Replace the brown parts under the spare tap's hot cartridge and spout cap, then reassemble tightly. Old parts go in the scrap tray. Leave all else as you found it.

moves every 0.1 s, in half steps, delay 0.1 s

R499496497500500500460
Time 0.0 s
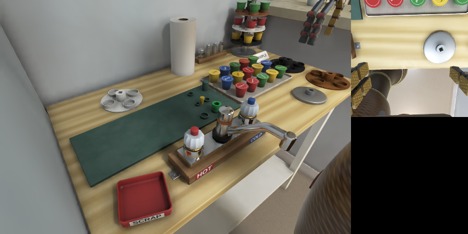C539 R613554414500600500580500560132e611418333

R488494489500500500460
R469492477502500501460
R444488461
R425484446
R411482441500500500460
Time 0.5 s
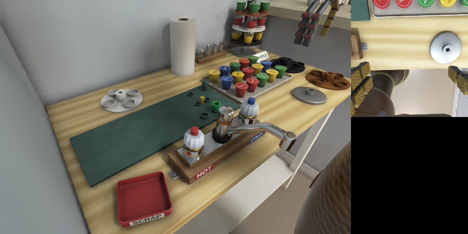C539 R605552409500600501580500560125e609416329

R408482439500500500460
R409484440499500502460
R410484438499500502460
R410484438496500503460
R409482438496500503460
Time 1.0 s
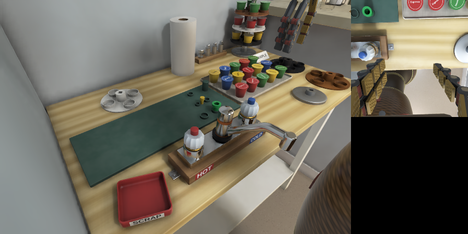C539 R581549394501600501580498560081e603412317

R410484438499500502460
R410484438
R410484438
R409482440
R409482440
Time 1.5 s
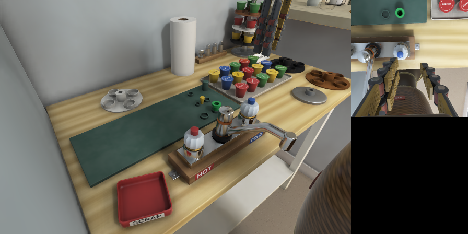C539 R557545378501600501580498560036e599410308

R409484440498502504500
R413484442
R419484448
R435486456
R453490468
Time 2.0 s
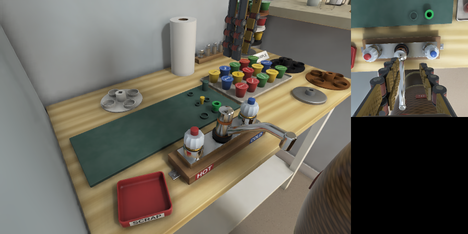C539 R534541364501600501581499559036e594410304

R474492481
hold
hold
hold
hold
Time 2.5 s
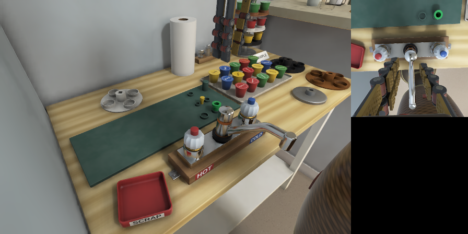C539 R529540361500600501581500559036e592410303

hold
R503496499
R505494498
hold
hold
hold
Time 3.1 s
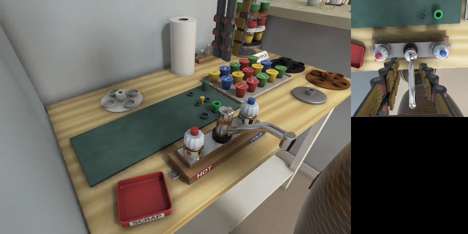C539 R529540360500600501581500559036e593410303

R488506484
R472516467498500499500
R454532450
R443544440
R443560438
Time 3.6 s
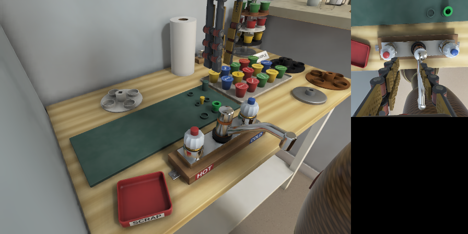C539 R521545353501600500581499559036e589411304

R450570441
R465580456
R478578470
R491564484
R498544495
